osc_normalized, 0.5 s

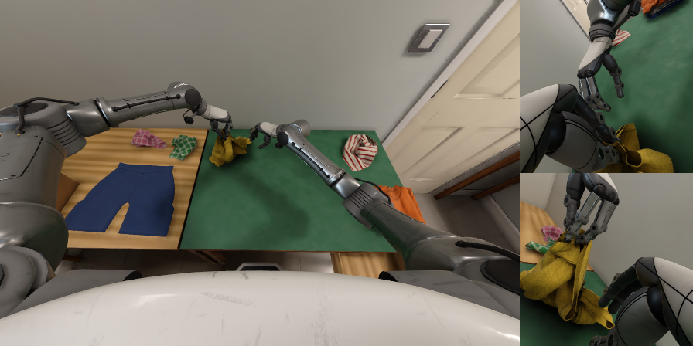R 709 18 888, 9 39 -92, 66 67 35, 38, tips 14 24 134, 25 78 136, 7 78 135, -11 78 131. L 693 160 951, 0 -1 -100, -28 96 -1, 0, tips 17 -41 135, 26 -54 136, 4 -54 136, -11 -51 131. Base. Head 0 56. Camera 128 1 1497, 55 0 -83, 0 -100 0

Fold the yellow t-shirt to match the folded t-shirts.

[-0.069, -0.017, 0.002, 0.008, 0.361, -0.302, 0.27, 0.000, 0.000, 0.000, 0.000, 0.000, 0.000, 0.000, 0.000, 0.000, 0.000, 0.000, 0.000, -0.054, -0.021, 0.088, 0.005, 0.000, 0.031, 1.00, 0.000, 0.000, 0.000, 0.000, 0.000, 0.000, 0.000, 0.000, 0.000, 0.000, 0.000, 0.000, 0.000, 0.000, 0.000, 0.000, 0.000]
